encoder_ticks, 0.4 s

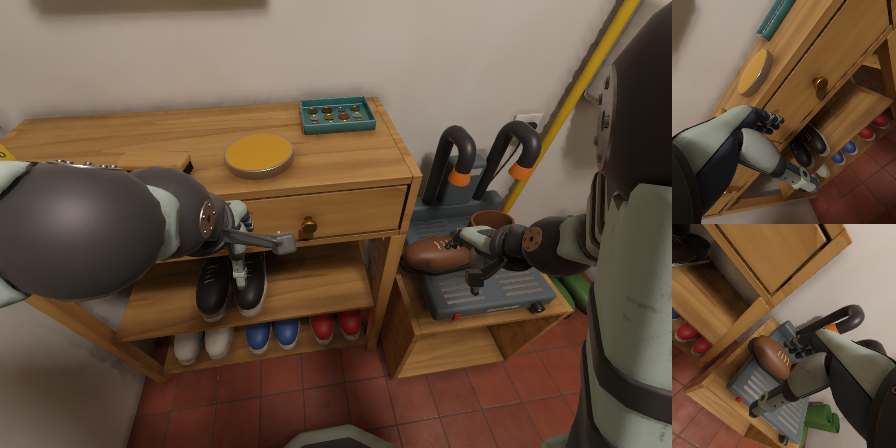R joints 159 -14 -41 142 -41 7 -21, 395 -284 281, 0 0 -100, 100 0 0, 81, tips 13 -10 103, 18 89 104, 3 90 105, -11 90 102. L joints 153 25 72 129 70 -15 13, 398 81 389, 0 0 -100, -100 0 0, 81, tips 13 10 103, 18 -89 104, 3 -89 105, -11 -90 102. Torso joints 436. Camera 131 -12 719, 67 -10 -73, -15 -99 0
3859,1890,1581,3666,1581,2128,1809,81,13,-10,103,18,89,104,3,90,105,-11,90,102,3791,2331,2869,3513,2847,1883,2193,81,13,10,103,18,-89,104,3,-89,105,-11,-90,102,436

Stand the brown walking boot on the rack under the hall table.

3781,1934,1602,3676,1584,2227,1775,81,13,-10,103,18,89,104,3,90,105,-11,90,102,3789,2329,2867,3519,2844,1889,2199,81,13,10,103,18,-89,104,3,-89,105,-11,-90,102,473
